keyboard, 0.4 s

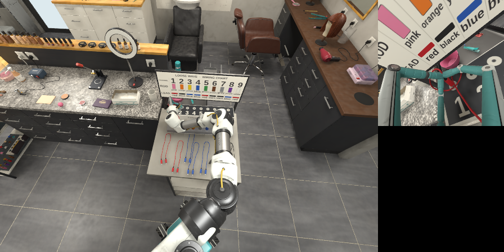R -124 1003 869, -4 41 91, 30 88 -38, 0, tips 0 0 167, 7 6 167, -6 3 166. Base. Head -42 57. Camera 2043, 0 85 53, 100 0 0

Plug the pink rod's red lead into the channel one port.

> a3 f8 s4 e1 j1 z8 thumb 0 1 -1 index -2 -1 -1 middle 2 -2 -2
